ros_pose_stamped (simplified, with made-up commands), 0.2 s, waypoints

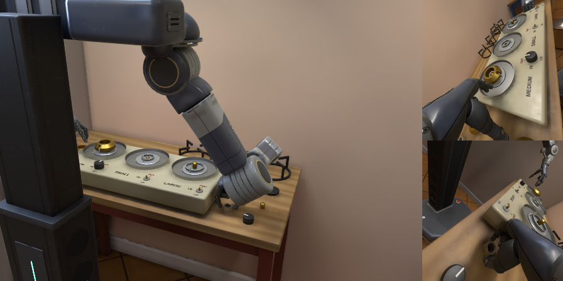R 348 -275 25, 0 0 -100, -18 98 0, 22, tips 15 21 125, 15 73 126, 6 43 74, -10 40 66, -21 39 60. L 371 400 132, 1 0 -100, -69 72 0, 96, tips 15 12 123, 24 -106 124, 6 -106 125, -10 -40 64, -22 -39 58. Base. Camera -564 -544 637, 87 32 -37, 36 -93 3
right_pose: {position: {x: 0.3481, y: -0.2748, z: 0.0247}, orientation: {x: -0.088, y: 0.996, z: -0.001, w: 0.000}}
right_gripper: {position: 0.0222}
right_thumb: {thumb_x: 0.0151, thumb_y: 0.0209, thumb_z: 0.1247}
right_index: {index_x: 0.0151, index_y: 0.0728, index_z: 0.1256}
right_middle: {middle_x: 0.0064, middle_y: 0.0434, middle_z: 0.0742}
right_ring: {ring_x: -0.0097, ring_y: 0.0402, ring_z: 0.0662}
right_little: {little_x: -0.0215, little_y: 0.0392, little_z: 0.0596}
left_pose: {position: {x: 0.3708, y: 0.4005, z: 0.1318}, orientation: {x: -0.372, y: 0.928, z: -0.001, w: 0.003}}
left_gripper: {position: 0.0960}
left_thumb: {thumb_x: 0.0150, thumb_y: 0.0119, thumb_z: 0.1231}
left_index: {index_x: 0.0243, index_y: -0.1058, index_z: 0.1243}
left_middle: {middle_x: 0.0059, middle_y: -0.1062, middle_z: 0.1253}
left_ring: {ring_x: -0.0096, ring_y: -0.0400, ring_z: 0.0642}
left_little: {little_x: -0.0217, little_y: -0.0393, little_z: 0.0581}
base: {forward: 0.0000, left: 0.0000, turn_left: 0.000}

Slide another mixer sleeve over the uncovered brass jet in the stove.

right_pose: {position: {x: 0.3476, y: -0.2756, z: 0.0245}, orientation: {x: -0.087, y: 0.996, z: -0.001, w: 0.001}}
right_gripper: {position: 0.0223}
right_thumb: {thumb_x: 0.0152, thumb_y: 0.0207, thumb_z: 0.1248}
right_index: {index_x: 0.0156, index_y: 0.0732, index_z: 0.1255}
right_middle: {middle_x: 0.0065, middle_y: 0.0436, middle_z: 0.0741}
right_ring: {ring_x: -0.0097, ring_y: 0.0403, ring_z: 0.0658}
right_little: {little_x: -0.0210, little_y: 0.0397, little_z: 0.0596}
left_pose: {position: {x: 0.3233, y: 0.4679, z: 0.0918}, orientation: {x: -0.364, y: 0.931, z: -0.001, w: 0.002}}
left_thumb: {thumb_x: 0.0152, thumb_y: 0.0120, thumb_z: 0.1225}
left_index: {index_x: 0.0241, index_y: -0.1049, index_z: 0.1245}
left_middle: {middle_x: 0.0058, middle_y: -0.1064, middle_z: 0.1253}
left_ring: {ring_x: -0.0096, ring_y: -0.0399, ring_z: 0.0644}
left_little: {little_x: -0.0215, little_y: -0.0396, little_z: 0.0591}
base: {forward: 0.0005, left: 0.0002, turn_left: 0.000}
